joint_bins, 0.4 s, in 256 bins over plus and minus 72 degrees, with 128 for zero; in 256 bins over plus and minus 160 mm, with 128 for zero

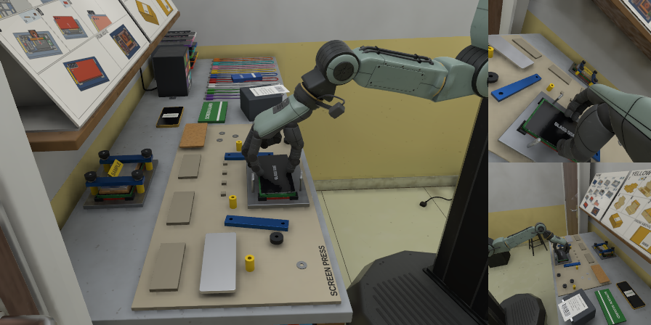R joints 8 -3 108 -11 -69 13, 546 -90 54, -2 -5 -100, 93 -37 0, 50, tips 19 22 148, 31 89 150, 9 93 150, -13 51 68. Torso joints 731. Base. Camera 853 602 504, -28 -82 -50, -94 34 -3

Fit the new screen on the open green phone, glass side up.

128 129 127 128 128 129 78 128 128 128 128 128 128 128 128 128 128 128 128 128 128 128 128
